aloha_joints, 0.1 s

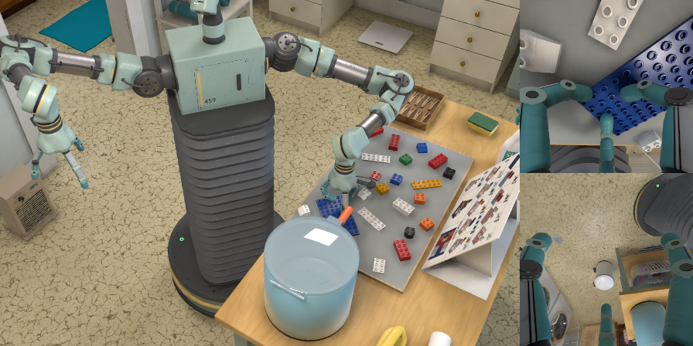R joints 7 114 8 109 -102 118 71, 321 -477 339, 0 0 -100, 0 100 0, 142, tips 0 -82 147, 71 41 147, -71 41 147. L joints 64 62 -83 123 -141 96 21, 397 296 20, 7 -2 -100, 98 -19 7, 39, tips 0 28 133, 24 -14 133, -24 -13 133. Torso joints 406. Base. Camera 1474 -262 1426, -66 18 -73, 28 96 -1
[1.125, 1.091, -1.449, 2.142, -2.457, 1.677, 0.367, 0.28, 0.000, 0.028, 0.133, 0.024, -0.014, 0.133, -0.024, -0.013, 0.133, 0.127, 1.988, 0.133, 1.902, -1.779, 2.056, 1.237, 1.00, 0.000, -0.082, 0.147, 0.071, 0.041, 0.147, -0.071, 0.041, 0.147, 0.406, 0.000, 0.000, 0.000]

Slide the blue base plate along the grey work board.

[1.118, 1.143, -1.462, 2.174, -2.441, 1.640, 0.273, 0.28, 0.000, 0.028, 0.133, 0.024, -0.014, 0.133, -0.023, -0.015, 0.133, 0.126, 1.989, 0.134, 1.902, -1.779, 2.056, 1.238, 1.00, 0.000, -0.082, 0.147, 0.071, 0.041, 0.147, -0.071, 0.041, 0.147, 0.406, 0.000, 0.000, 0.000]
